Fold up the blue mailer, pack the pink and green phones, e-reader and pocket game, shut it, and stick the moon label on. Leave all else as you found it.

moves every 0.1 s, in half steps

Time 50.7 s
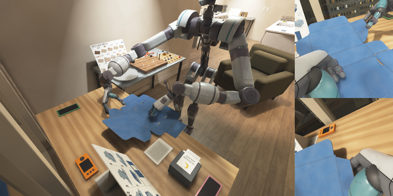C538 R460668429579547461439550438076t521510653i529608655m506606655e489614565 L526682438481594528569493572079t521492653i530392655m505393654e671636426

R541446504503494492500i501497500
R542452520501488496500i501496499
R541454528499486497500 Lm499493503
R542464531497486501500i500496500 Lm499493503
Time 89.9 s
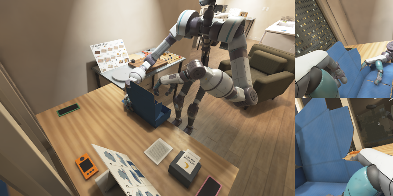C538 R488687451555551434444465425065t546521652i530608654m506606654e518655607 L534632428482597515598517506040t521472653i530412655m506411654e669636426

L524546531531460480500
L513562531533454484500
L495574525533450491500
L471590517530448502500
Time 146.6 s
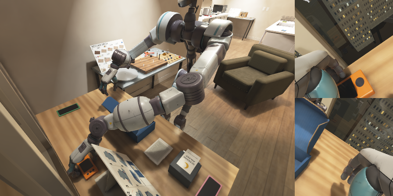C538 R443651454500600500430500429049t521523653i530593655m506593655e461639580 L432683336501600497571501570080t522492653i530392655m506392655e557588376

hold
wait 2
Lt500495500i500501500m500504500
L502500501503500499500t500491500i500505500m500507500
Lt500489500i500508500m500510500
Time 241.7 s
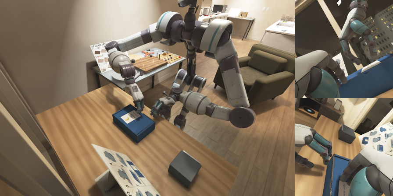C538 R494658422500600500544500410040t522528653i530588655m506588654e436608548 L526672418448566445539575553040t522472653i530412654m506412654e643638383

R466432532 L571474430e590422465
R445444552 L569472429e590416472
R434460564 L568472433e591414478
R429468568 L569472431e591410485
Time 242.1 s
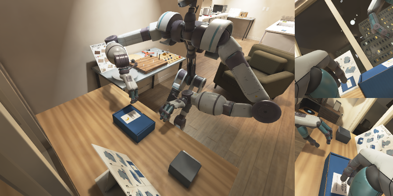C538 R484648431500600499544499410040t521528653i530588655m506589654e433598560 L539667405448566445539575553040t522472653i530411654m506412654e663620377

R428474569 L571474430e589406491
R429470568 L553480444500500500500
R429470568 L527490472
R429474568503500499500
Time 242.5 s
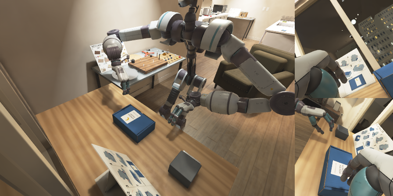C538 R468641448500600499544499410040t521528653i530588655m506589654e434590579 L550663394448566446540575553040t522472653i530411654m506412654e677605376

R425474567
R442480552
R472488527
hold
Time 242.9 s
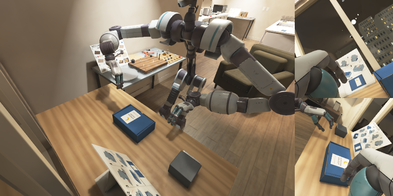C538 R458637457500600500544500410040t521528653i530588655m506588654e437584591 L550663394448566445539575553040t522472653i530411654m506412654e676605376

hold
hold
hold
hold
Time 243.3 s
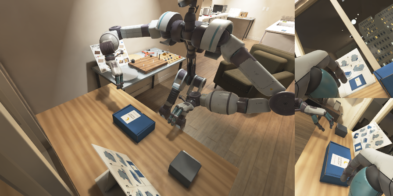C538 R458637456500600500544500410040t521528653i530588655m506588654e437584590 L550663394448566445539575553040t522472653i530411654m506412654e676605376

L501500503
hold
hold
hold
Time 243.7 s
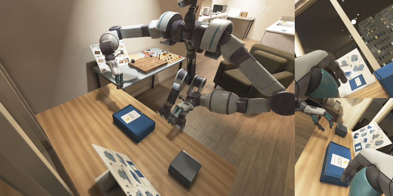C538 R458637456500600500544500410040t521528653i530588655m506588654e437584590 L550663394448566445539575553040t522472653i530411654m506412654e676606376

hold
hold
hold
hold
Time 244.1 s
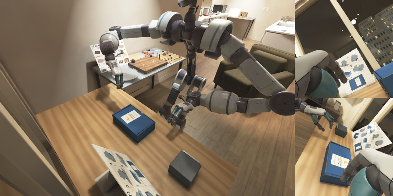C538 R458637456500600500544500410040t521528653i530588655m506588654e437584590 L550663394448566445539575553040t522472653i530411654m506412654e676606376

hold
hold
hold
hold
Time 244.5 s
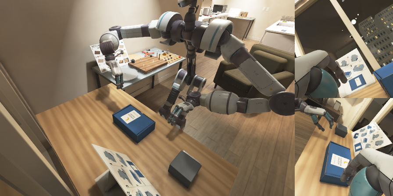C538 R458637456500600500544500410040t521528653i530588655m506588654e437584590 L550663394448566445539575553040t522472653i530411654m506412654e676606376

done
